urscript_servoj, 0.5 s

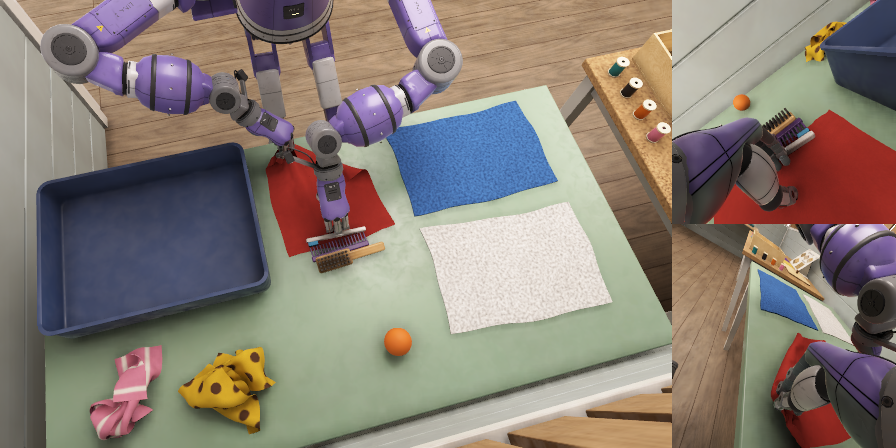R joints 121 64 -127 141 39 -36 37, 330 -109 43, 0 0 -100, 51 86 0, 0, tips 15 43 125, 22 51 126, 4 49 126, -13 47 121. L joints 100 16 -95 93 34 -76 86, 546 -39 19, 0 0 -100, -100 1 0, 29, tips 15 -25 124, 21 -69 125, 4 -70 125, -12 -69 121. Torso joints 405. Base. Camera 955 -135 1040, -36 10 -93, 25 97 1
servoj([2.1065, 1.1236, -2.2085, 2.4667, 0.6892, -0.6219, 0.6543]) # right
rq_move(255) # right
set_thumb([0.015, 0.043, 0.125]) # right
set_index([0.022, 0.051, 0.126]) # right
set_middle([0.004, 0.049, 0.126]) # right
set_ring([-0.013, 0.047, 0.121]) # right
servoj([1.7456, 0.2758, -1.6613, 1.6204, 0.5998, -1.3293, 1.5082]) # left
rq_move(177) # left
set_thumb([0.015, -0.025, 0.124]) # left
set_index([0.021, -0.069, 0.125]) # left
set_middle([0.004, -0.070, 0.125]) # left
set_ring([-0.012, -0.069, 0.121]) # left
set_torso([0.405])
set_base([0.000, 0.000, 0.0000])

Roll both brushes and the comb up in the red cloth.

servoj([2.1071, 1.1231, -2.2090, 2.4656, 0.6908, -0.6208, 0.6529]) # right
set_thumb([0.020, 0.081, 0.105]) # right
set_index([0.018, 0.027, 0.114]) # right
set_middle([0.006, 0.037, 0.119]) # right
servoj([1.7478, 0.2512, -1.6426, 1.5073, 0.6227, -1.2678, 1.4392]) # left
rq_move(176) # left
set_thumb([0.015, -0.025, 0.125]) # left
set_index([0.021, -0.069, 0.126]) # left
set_ring([-0.013, -0.069, 0.121]) # left
